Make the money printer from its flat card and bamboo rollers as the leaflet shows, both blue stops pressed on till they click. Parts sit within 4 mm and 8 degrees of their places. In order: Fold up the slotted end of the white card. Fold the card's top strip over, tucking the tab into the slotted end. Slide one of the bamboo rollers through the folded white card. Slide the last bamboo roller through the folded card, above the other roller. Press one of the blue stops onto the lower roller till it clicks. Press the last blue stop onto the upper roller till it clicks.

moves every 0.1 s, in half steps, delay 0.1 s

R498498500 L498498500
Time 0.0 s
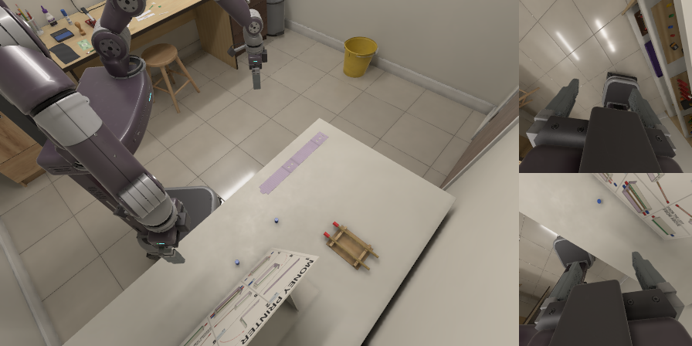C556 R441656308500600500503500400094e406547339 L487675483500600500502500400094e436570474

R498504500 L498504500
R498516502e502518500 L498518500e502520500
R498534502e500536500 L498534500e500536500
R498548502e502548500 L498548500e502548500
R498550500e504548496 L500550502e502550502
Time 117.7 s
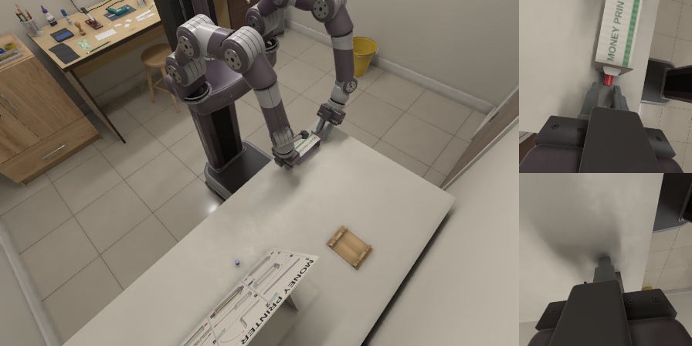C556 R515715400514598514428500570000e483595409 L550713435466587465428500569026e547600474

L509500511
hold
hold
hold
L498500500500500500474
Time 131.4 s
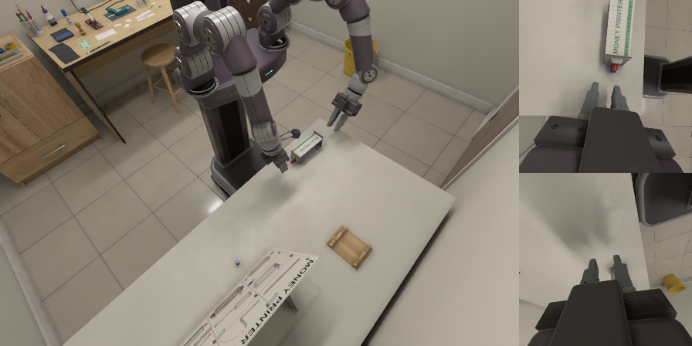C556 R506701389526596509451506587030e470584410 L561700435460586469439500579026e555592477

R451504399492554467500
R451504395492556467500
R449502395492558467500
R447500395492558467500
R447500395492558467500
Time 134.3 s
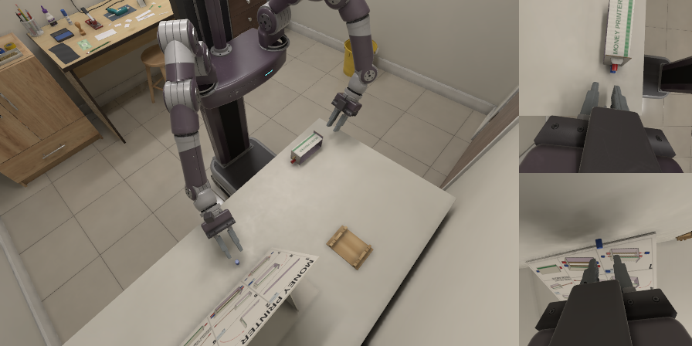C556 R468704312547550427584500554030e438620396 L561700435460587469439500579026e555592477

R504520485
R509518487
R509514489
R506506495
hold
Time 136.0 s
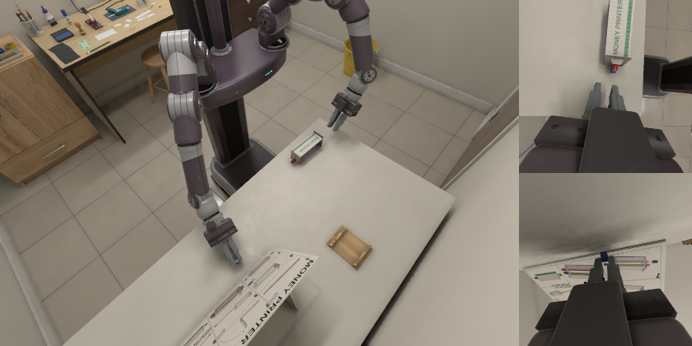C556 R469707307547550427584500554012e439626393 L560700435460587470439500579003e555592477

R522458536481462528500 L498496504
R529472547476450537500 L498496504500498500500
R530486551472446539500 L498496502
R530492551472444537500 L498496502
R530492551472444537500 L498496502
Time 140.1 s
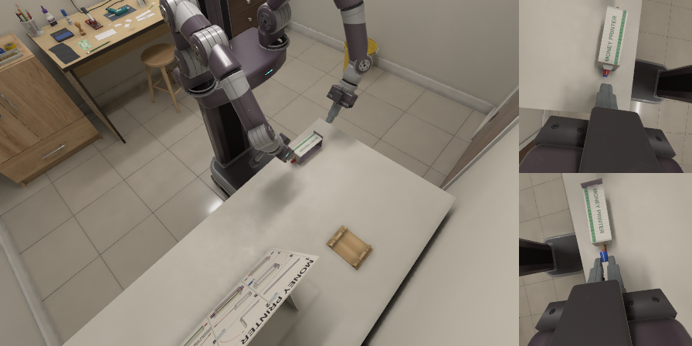C556 R513692398537586534567500426012e460599421 L556693437463586466432500574000e550584481

hold
hold
hold
R498500500
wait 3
R496512500 L496512498
R492528501498500502500e510504483 L494530497e501510494
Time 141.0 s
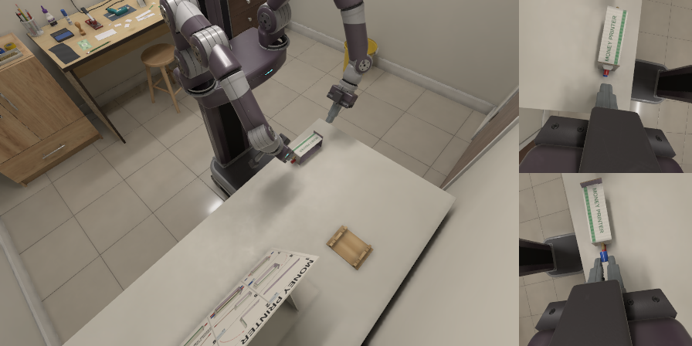C556 R513693397537586534567500426012e460599421 L556693437463586466432500574000e550584481

R488546499e516510476 L489548493
R486556498e517516470 L489556491500502500500
R492556501e515520472 L487552491
R501542506 L489538491
R507524513 L489524493
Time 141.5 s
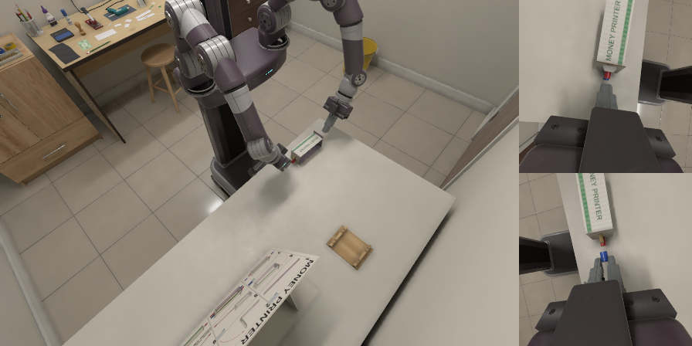C556 R511706397536587534567501426012e463603415 L554706435462586467433499574000e552593477

R507510513 L489510493
R505502510
L498500500
hold
hold
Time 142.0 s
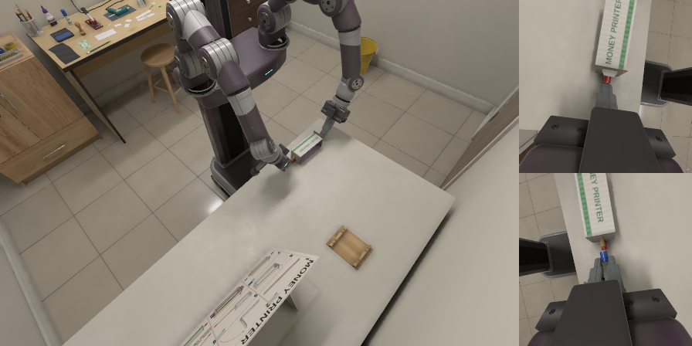C556 R513708399536587534567501426012e465605415 L552708434462586466433500574000e552596475

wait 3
R502498502
R505498506
R507498507
R507498507
R507498507
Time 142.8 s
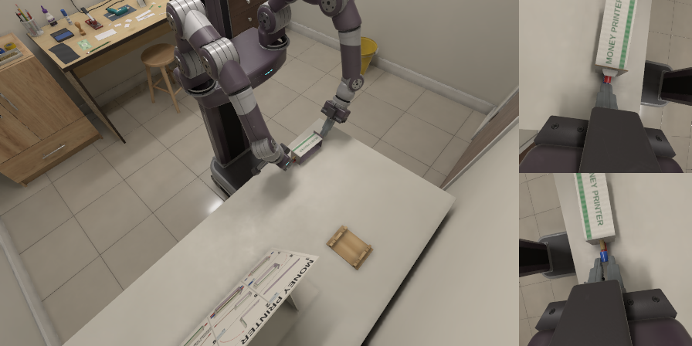C556 R514708400536587534567501426012e466605415 L552708434463586466433500574000e552596475

R505500508
R505500508
R505498508
R505498506
R502498504
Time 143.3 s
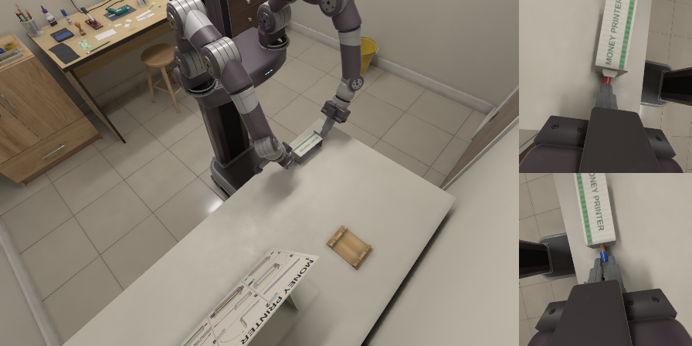C556 R516708401536587534567501426012e467605416 L552708434463586466433500574000e552596475

hold
hold
R500498504 L498498500
R505498508 L496498498
R507498509 L496498498
R507498509 L496498498
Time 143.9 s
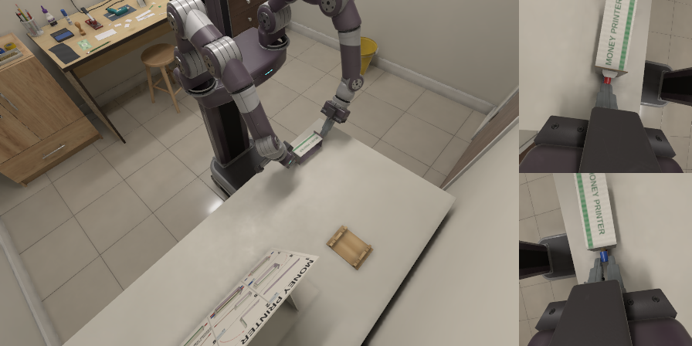C556 R517708402536587533567501426012e467605417 L552708433463586466433500574000e552596475

R509500511
R509500511 L492498497
R507500511
L489500495
hold
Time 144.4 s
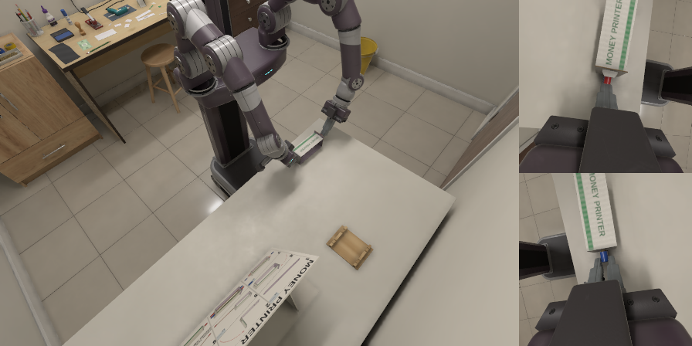C556 R517708403536588533567500426012e468604417 L553708434464587467433500574000e552596475

L487500495
hold
R505500508 L492500499
R503500506 L494500501
R500500504 L498500502
R498498502 L500500504
L500500504
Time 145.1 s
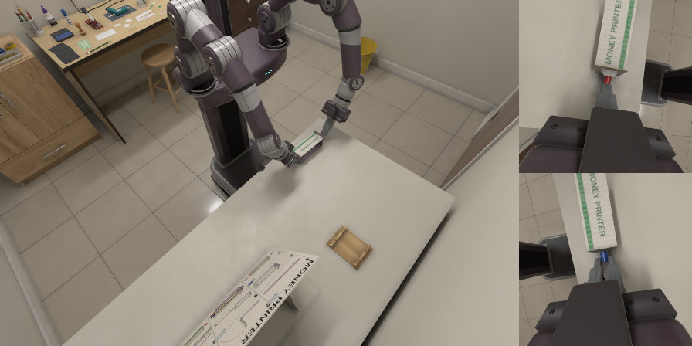C556 R518708403536587534567501426012e468604417 L553708434463587466433500574000e552596475

hold
hold
R500500500500500500514
hold
hold
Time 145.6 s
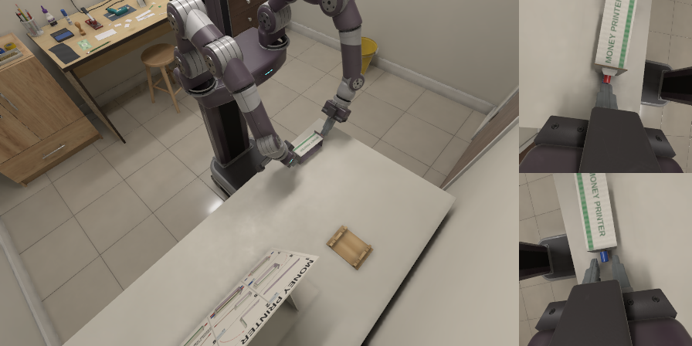C556 R518708403536587534567501426026e468605417 L553708434463586466433500574000e552596475

hold
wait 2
R487490493500500500514 L509490511500500500540
R478478482 L520480520
R469458475 L527458527
R467442473 L529442531
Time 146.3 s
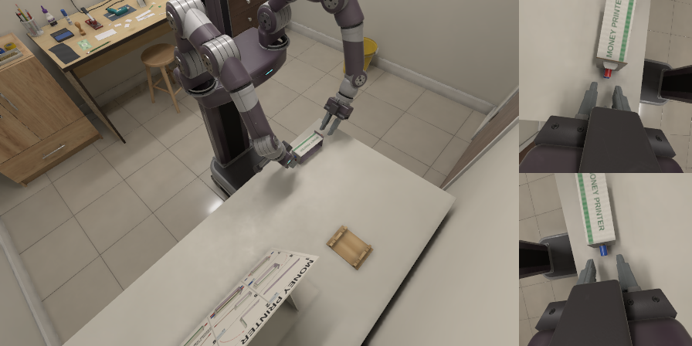C556 R514704400536587534567501426040e465602416 L557704438462586466433500574040e554593479

R467434473 L529432529
R471434477 L525436526
R478448482 L520448520
R485466488 L515464512
R491482495 L507482507
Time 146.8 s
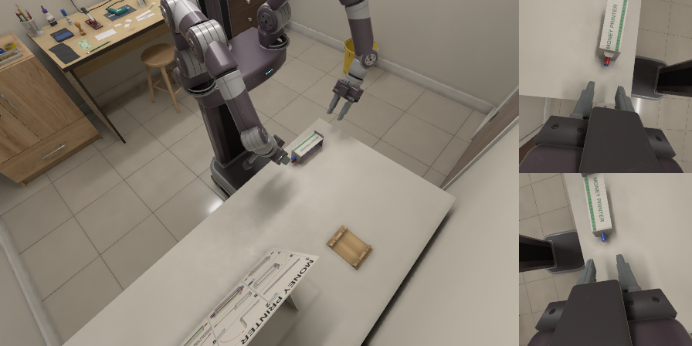C556 R508691394536587534567500426040e460594417 L563691443463586466433500574040e553584485

hold
hold
hold
hold
hold
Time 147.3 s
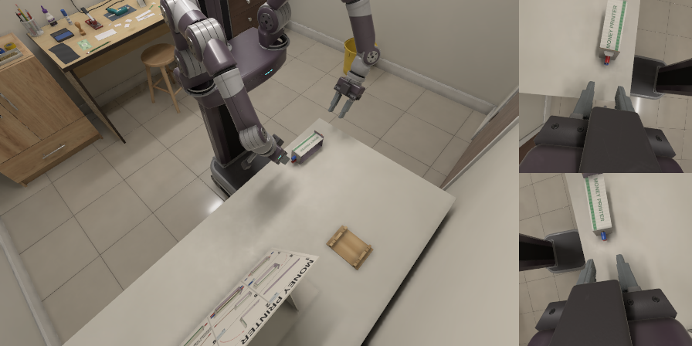C556 R507689394536587534567501426040e459593417 L563690444462586466433500574040e553583486

hold
hold
hold
hold
hold
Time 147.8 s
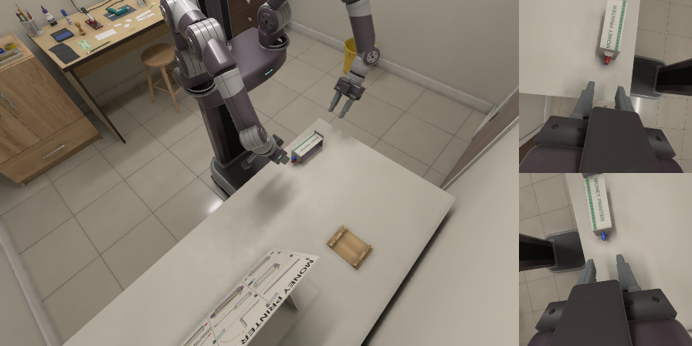C556 R507689394536587534567501426040e459593417 L563690444462586466433500574040e553583486

done
